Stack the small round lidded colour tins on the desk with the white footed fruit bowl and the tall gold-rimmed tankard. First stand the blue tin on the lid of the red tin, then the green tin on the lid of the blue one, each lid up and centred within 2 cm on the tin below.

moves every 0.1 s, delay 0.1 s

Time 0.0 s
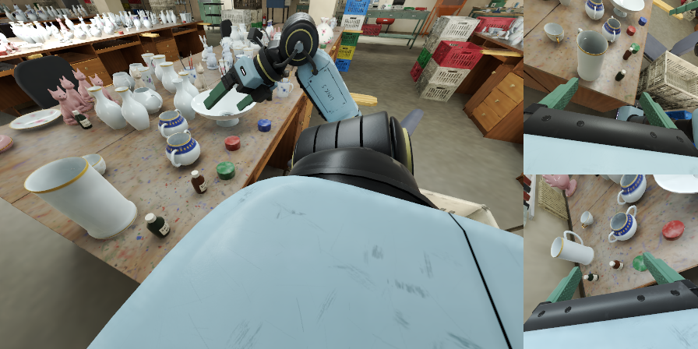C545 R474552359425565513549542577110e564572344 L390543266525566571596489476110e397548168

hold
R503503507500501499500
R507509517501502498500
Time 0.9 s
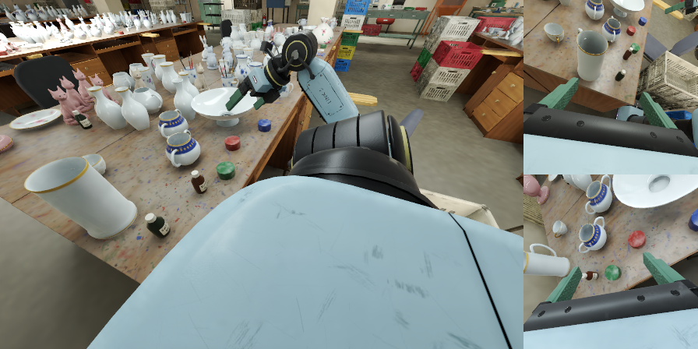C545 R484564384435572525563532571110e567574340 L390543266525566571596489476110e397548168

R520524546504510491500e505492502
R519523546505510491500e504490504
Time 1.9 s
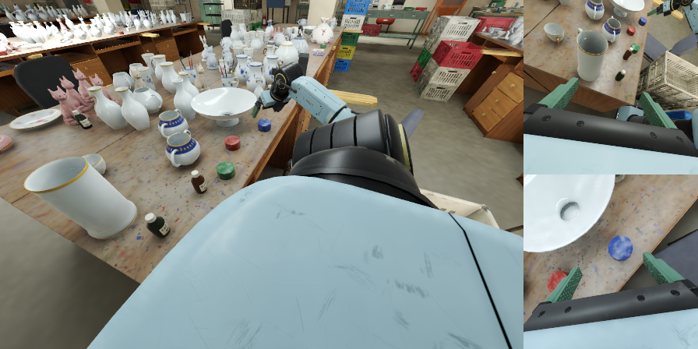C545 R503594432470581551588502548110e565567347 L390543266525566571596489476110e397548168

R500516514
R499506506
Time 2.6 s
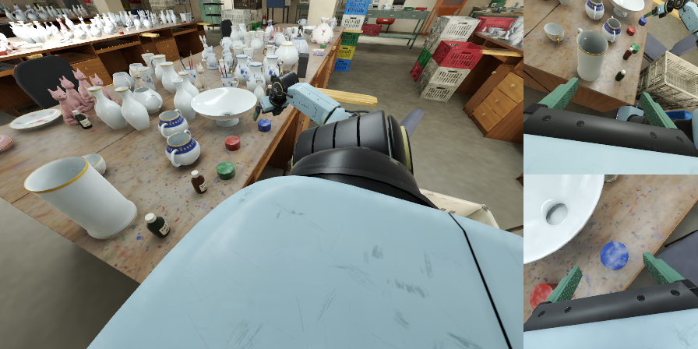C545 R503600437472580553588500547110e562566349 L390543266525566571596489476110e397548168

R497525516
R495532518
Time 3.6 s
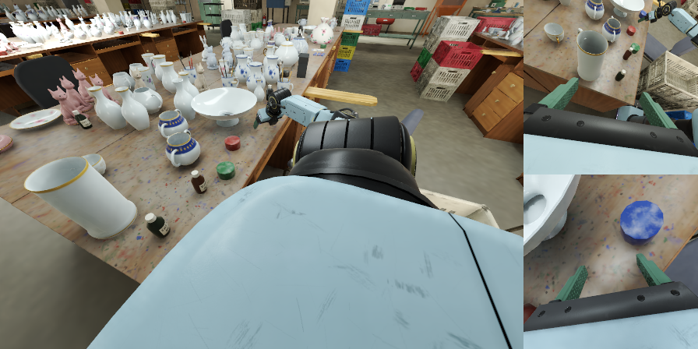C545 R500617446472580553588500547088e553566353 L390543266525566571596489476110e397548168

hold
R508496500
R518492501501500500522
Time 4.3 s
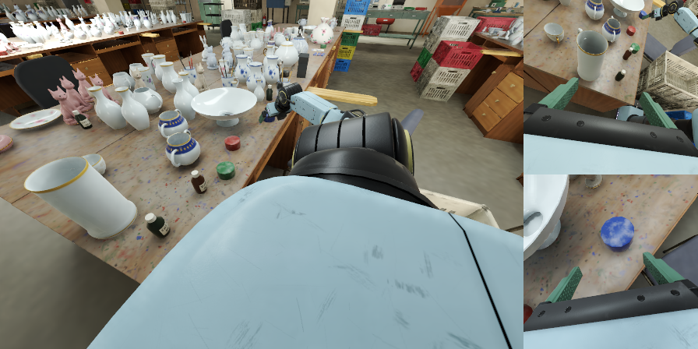C545 R511609451472575560590500543110e558566351 L390543266526566571596489476110e397548168

R497480529508503504500
R493487522505502502500
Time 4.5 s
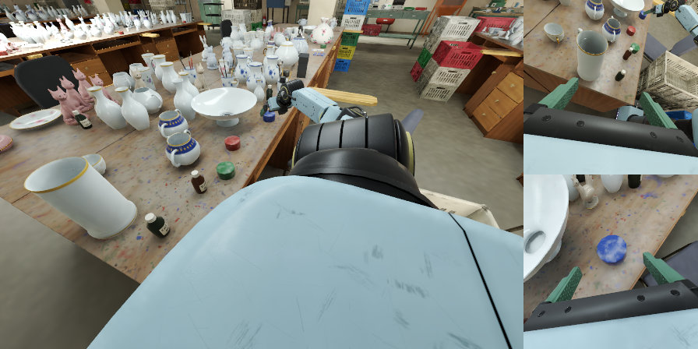C545 R511604457471570565591500540110e557564353 L390543266525566571596489476110e397548168

R496494511503502501500
R498497504
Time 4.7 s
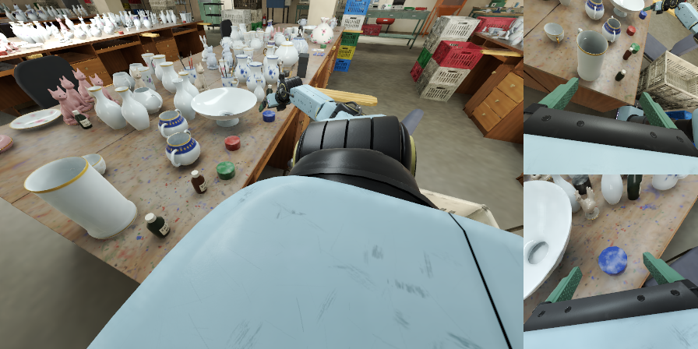C545 R509601461471568568592500539110e553562355 L390543266525566571596489476110e397548168

R500500500500500500500
R500500500
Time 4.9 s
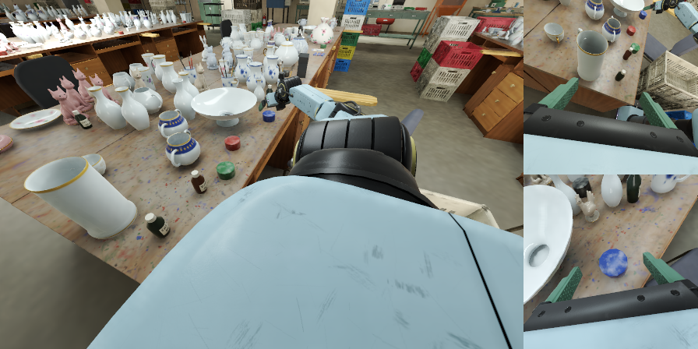C545 R509601462471567568592500539110e553562355 L390543266525566571596489476110e397548168

hold
hold
hold
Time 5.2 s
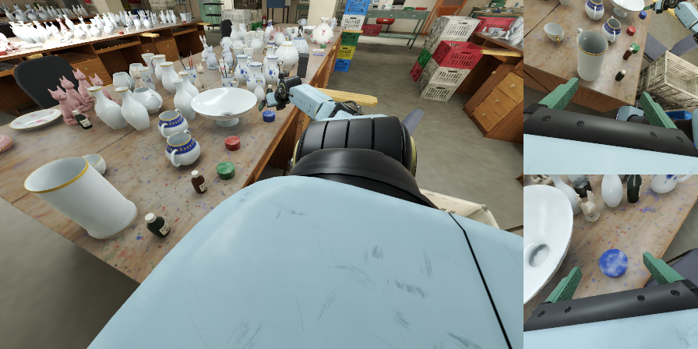C545 R509601462471567568592500539110e553562356 L390543266525566571596489476110e397548168

R498513506500495500480
R496524512500491500500
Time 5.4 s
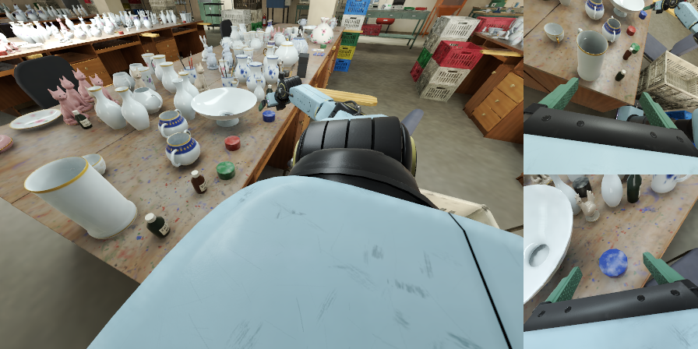C545 R509602462470567568592500540109e553562356 L390543266525566571596489476110e397548168

R495527515500492500500
R494525513500495500500
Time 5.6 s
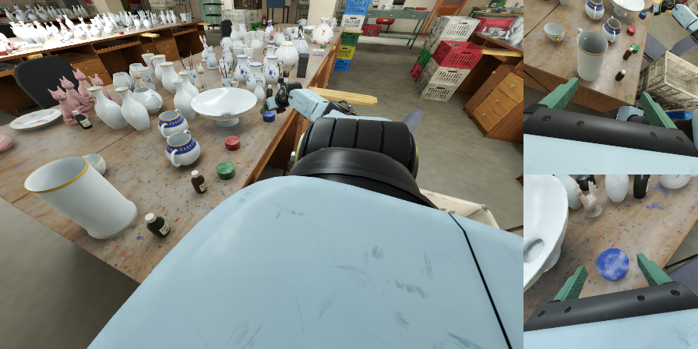C545 R508608465466567565589500546090e548562357 L390543266525566571596489476110e397548167

R495520509
R497514506500499500500
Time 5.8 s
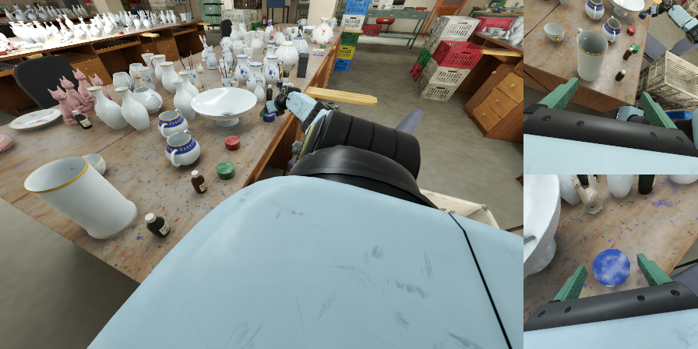C545 R507614468464567564587500549090e540563359 L390543266525566571596489476110e397548168

R498508504
hold
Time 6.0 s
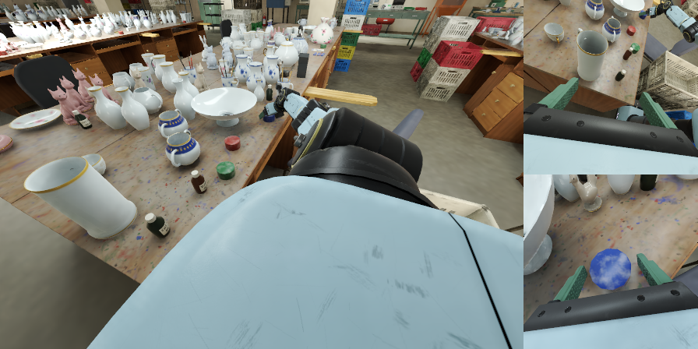C545 R506616469464567564587500549090e534563361 L390543266525566571596489476110e397548168

hold
R501499500500500500460
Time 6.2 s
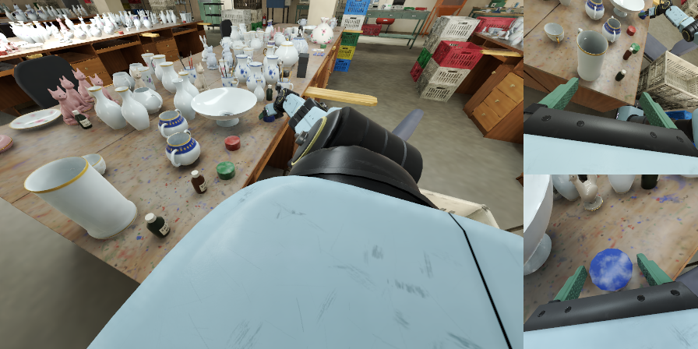C545 R506617469464567564587500549090e532562361 L390543266525566571596489476110e397548168

R500500500500500500460
R500500500500500500460
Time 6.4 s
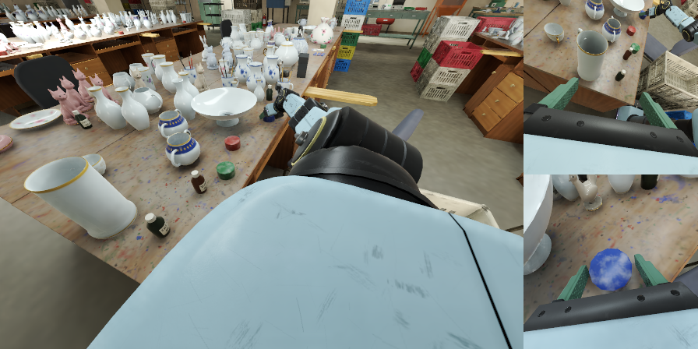C545 R506616469464567564587500549075e532563361 L390543266525566571596489476110e397548168

R500500500500500500460
R500500500500500500490
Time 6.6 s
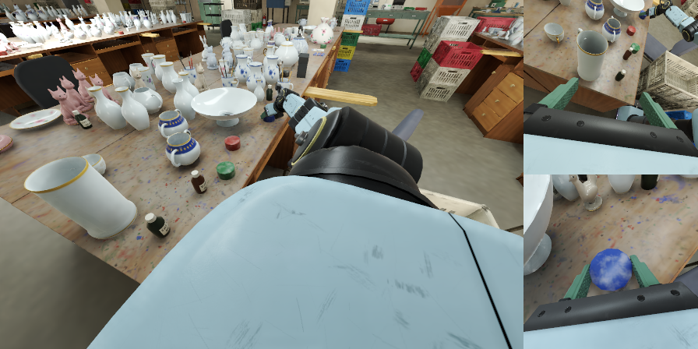C545 R506616469464567564587500549067e532562361 L390543266525566571596489476110e397548168

R502496497500500500490
R504490492500500500490
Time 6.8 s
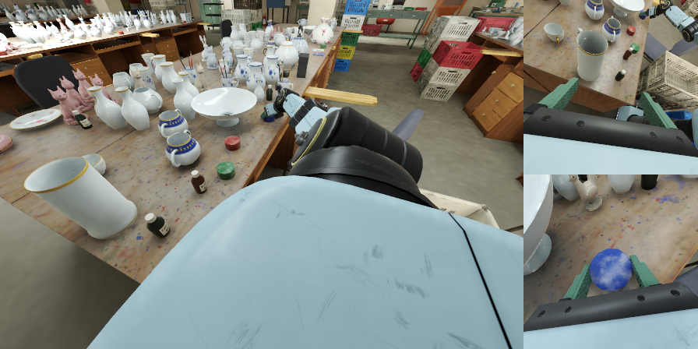C545 R506616469464567564587500549067e532562361 L390543266525566571596489476110e397548168

R505486488
R503485481500498500500e538503487
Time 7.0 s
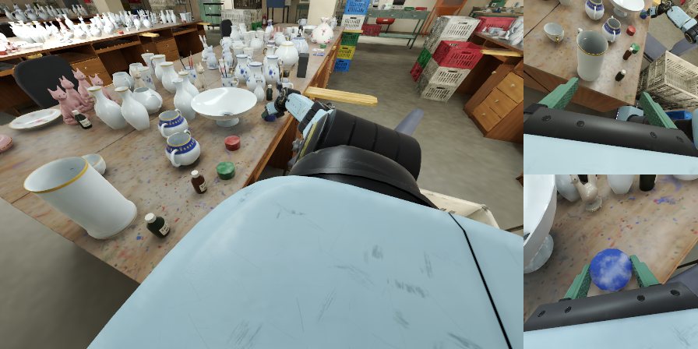C545 R507614467464567564587500549067e538563360 L390543266526566571596489476110e397548168

R503485477500496500500e535508484
R505486475500495500500e531510482
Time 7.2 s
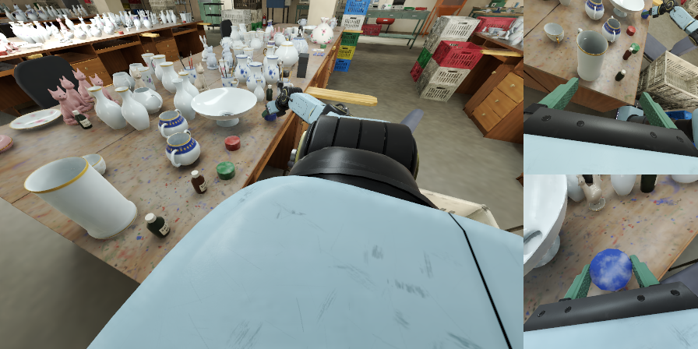C545 R508610462463567564586500551067e547564357 L390543266526566571596489476110e397548168

R503486470500494500500e530511480
R499486459500492500500e532514474
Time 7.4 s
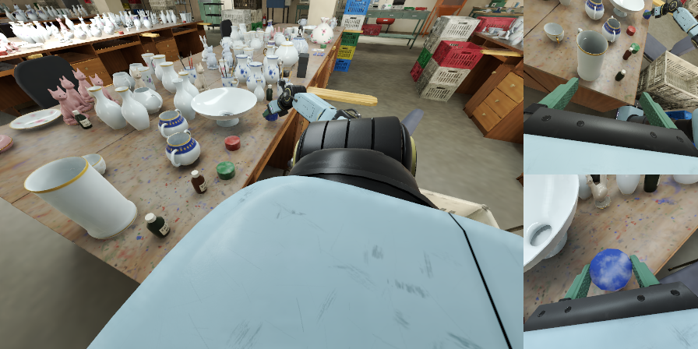C545 R509607457460567562584500554067e553566353 L390543266526566571596489476110e397548168

R493487451500491500500e531514472
R484488451500490500500
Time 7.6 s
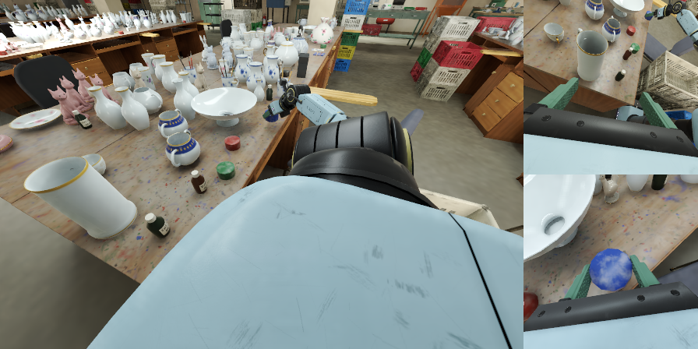C545 R508604447456567560581499559067e561569348 L390543266526566571596489476110e397548168

R474491454499490500500
R466494458499490500500
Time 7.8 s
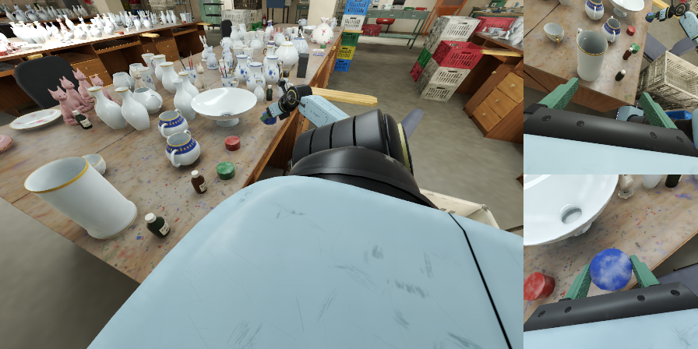C545 R504601436452567557576499565067e566571343 L390543266526566571596489476110e397548168

R464496466500491500500
R466498475500493501500
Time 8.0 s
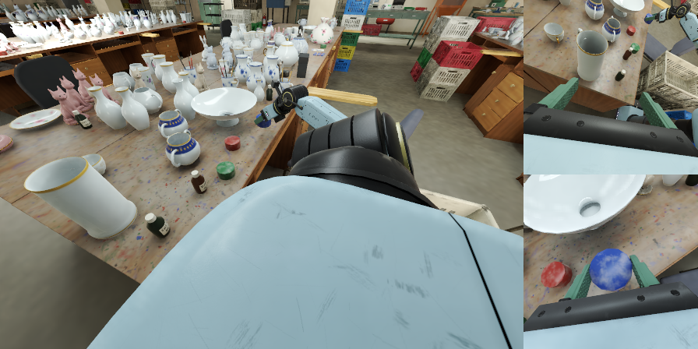C545 R497599428449567553572499570067e568572340 L390543266526566571596489476110e397548168

R475499484500496501500
R488499493500498500500
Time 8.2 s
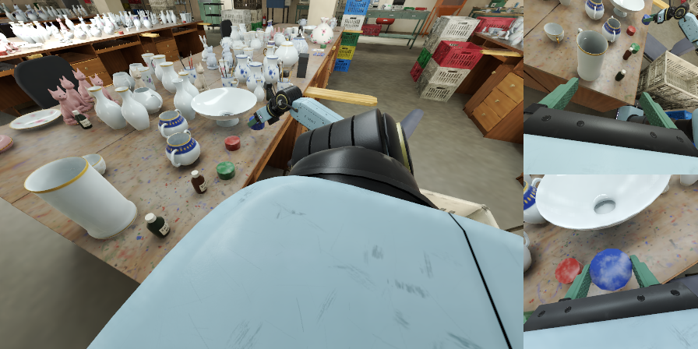C545 R490599423446567551568500573067e568573340 L390543266526566571596489476110e397548168

hold
hold
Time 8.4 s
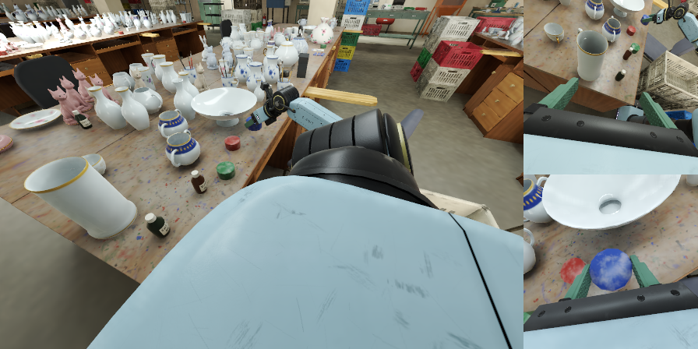C545 R488599422446567550568500574067e567573340 L390543266525566571596489476110e397548168

R489500495
R478501489
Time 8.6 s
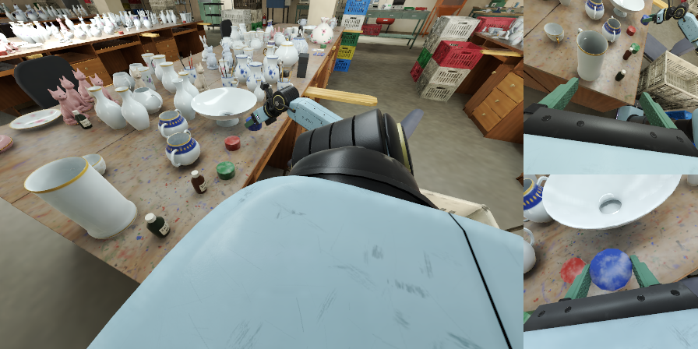C545 R488599422446567550568500574067e567573340 L390543266525566571596489476110e397548168

R470502484
R466503482
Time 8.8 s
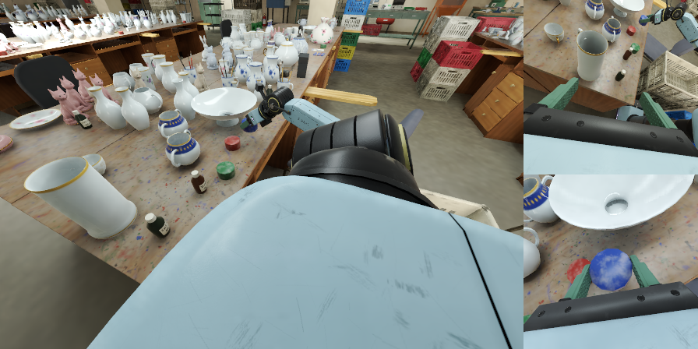C545 R482600419446567550568500574067e566573341 L390543266525566571596489476110e397548168

R465506481
R467509482
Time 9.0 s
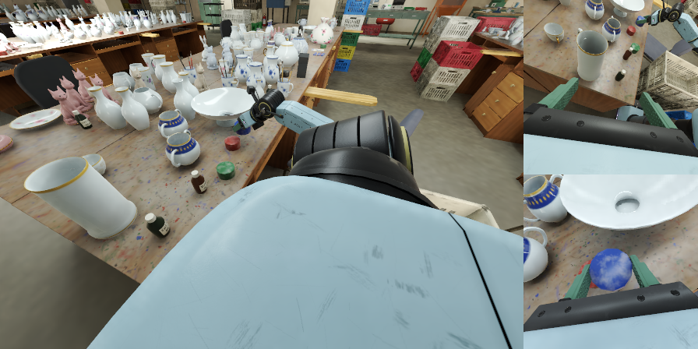C545 R474601415446567550568500574067e563574343 L390543266525566571596489476110e397548168

R475512486
R485513492
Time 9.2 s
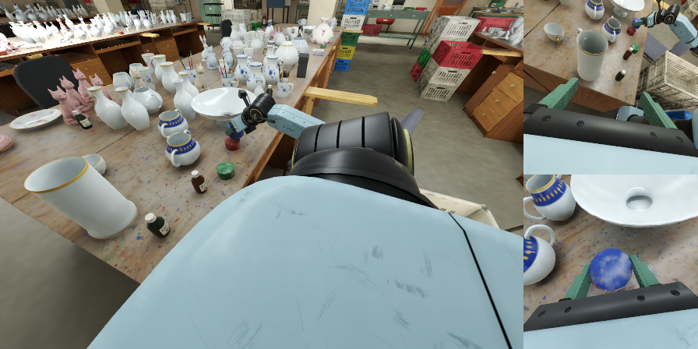C545 R467603411446567550568500574067e560575344 L390543266525566571596489476110e397548168

R493511496
R497507498
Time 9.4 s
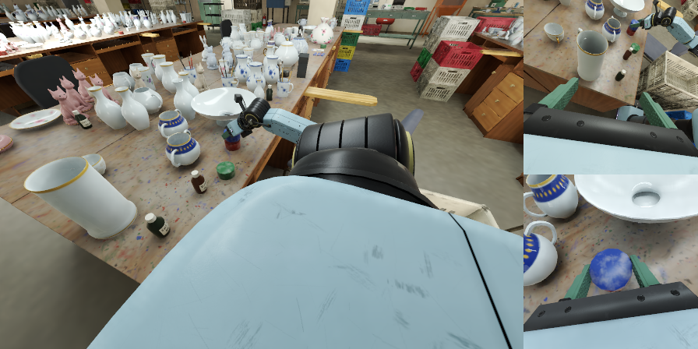C545 R465606409445567550567500574067e558576344 L390543266525566571596489476110e397548168

hold
hold
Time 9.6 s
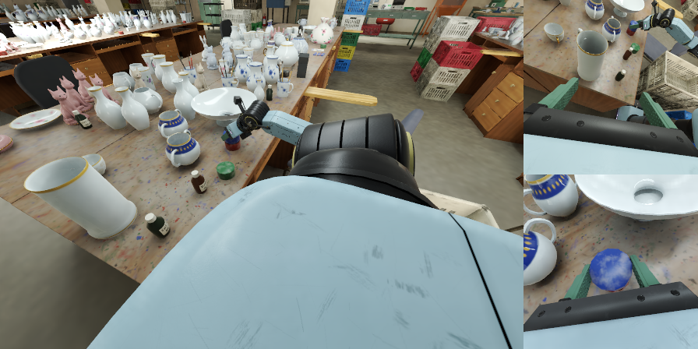C545 R464607409445567550567500574067e558577344 L390543266525566571596489476110e397548168

hold
R501500500500500500514
R501500500500500500513
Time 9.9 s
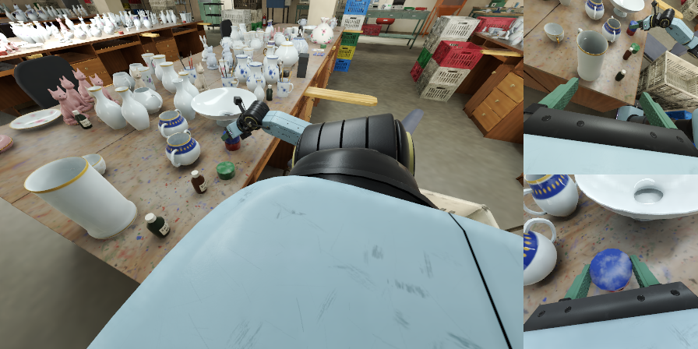C545 R464607409445567550567500574067e558577344 L390543266525566571596489476110e397548168

R500500500
hold
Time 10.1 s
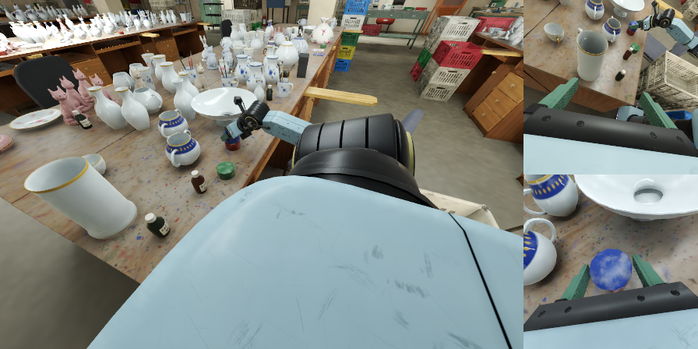C545 R465607409445567550567500574080e558577344 L390543266525566571596489476110e397548168

R502496497500500500530
R505487492
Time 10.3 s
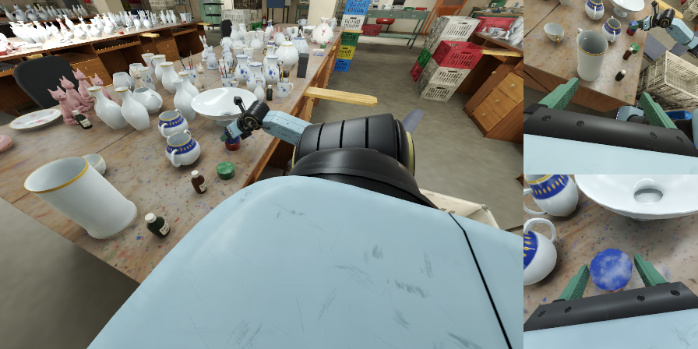C545 R464607409445567550567500574080e558577344 L390543266525566571596489476110e397548168

R508480482499500499500
R509479469498498497500
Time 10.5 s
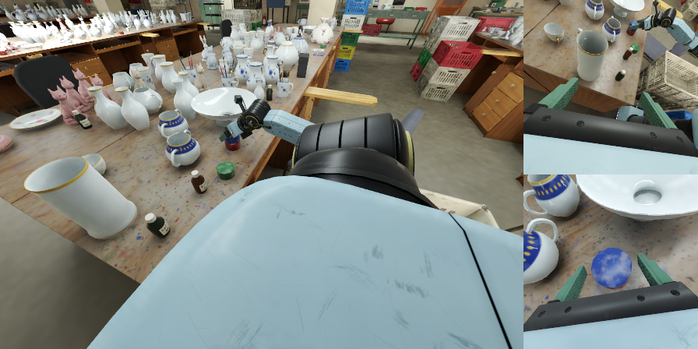C545 R466604407445567550567500574098e559577343 L390543266526566571596489476110e397548168

R509482459497497496500
R508488454496496494500
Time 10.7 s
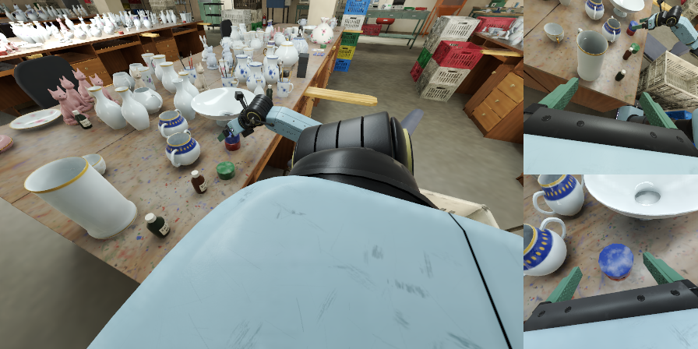C545 R468600401446569548566500575110e562576342 L390543266526566571596489476110e397548168

R506494452495495494500e510494496
R503498452494495494500
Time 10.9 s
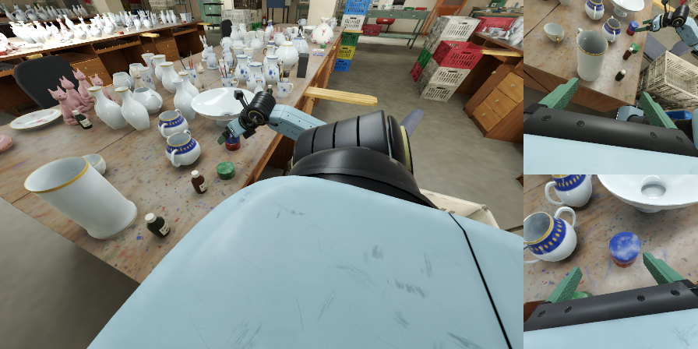C545 R469597391447572545564499577110e565576340 L390543266526566571596489476110e397548168

R502502451494495493500
R500507451495495493500
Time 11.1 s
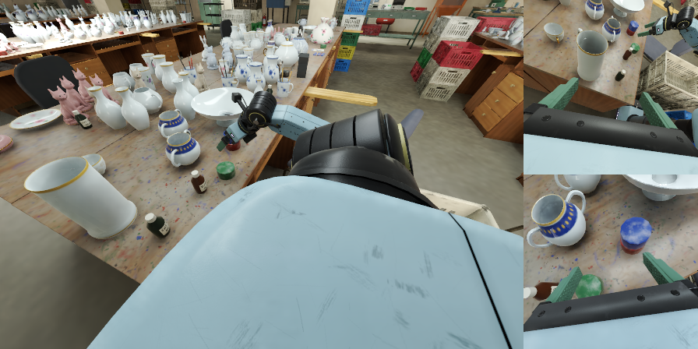C545 R470596381449576540561500579110e567575340 L390543266526566571596489476110e397548168

R498512459496496495500
R496516473497497497500
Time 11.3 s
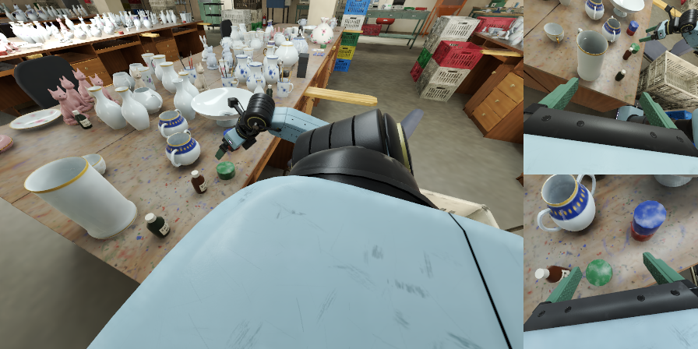C545 R471597370452580535558499581110e567575340 L390543266526566571596489476110e397548168

R496514485498498498500
hold
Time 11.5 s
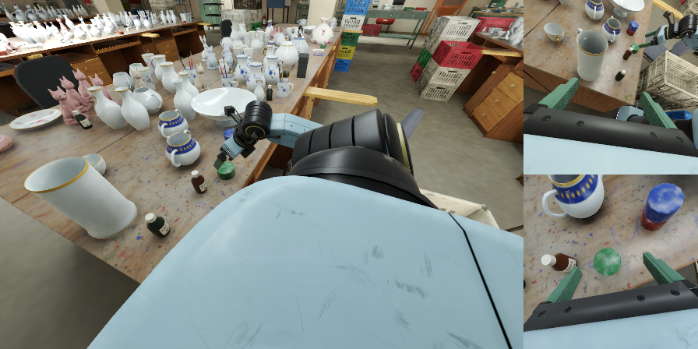C545 R470600364453582533557500582110e567575339 L390543266525566571596489476110e397548168

hold
hold
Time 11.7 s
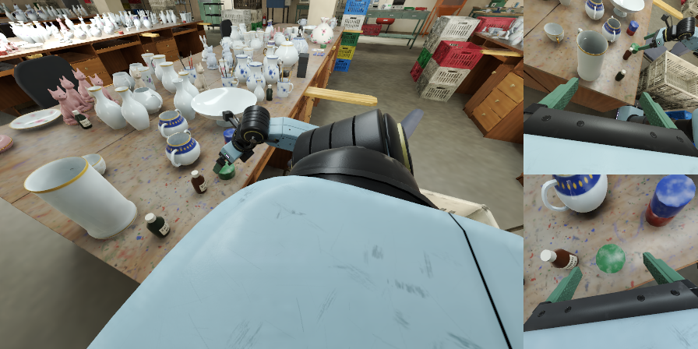C545 R469602362453582532556500583110e566575339 L390543266525566571596489476110e397548168

R498507502499495500500
R496514504500489499500
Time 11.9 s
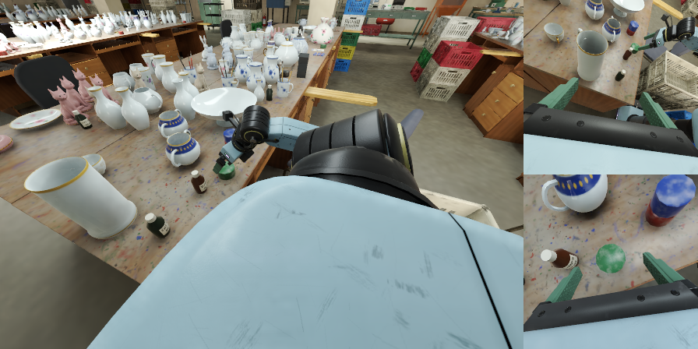C545 R469602362453583532556500583110e566575340 L390543266525566571596489476110e397548168

R495517504500486500500e505493501
R493518503500485500500
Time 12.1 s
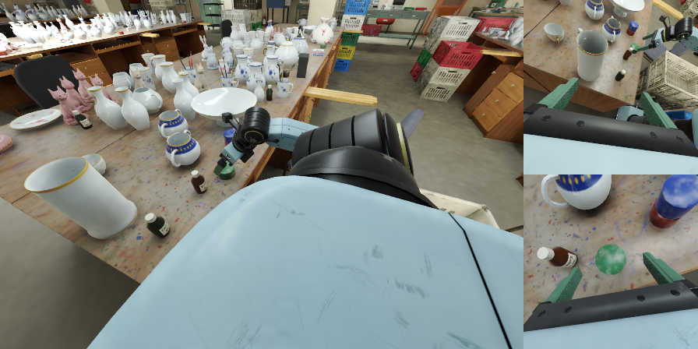C545 R468605363451583528549500587110e567575339 L390543266525566571596489476110e397548168

R490521503500488500500
R489522504500492500478
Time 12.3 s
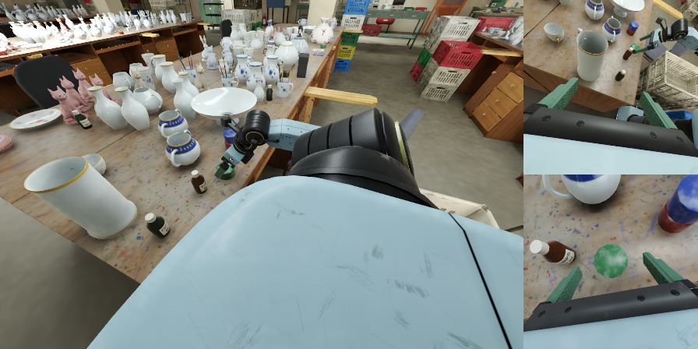C545 R467609364449583522539500592110e568573340 L390543266525566571596489476110e397548168

R491518503500496500500
R495512502
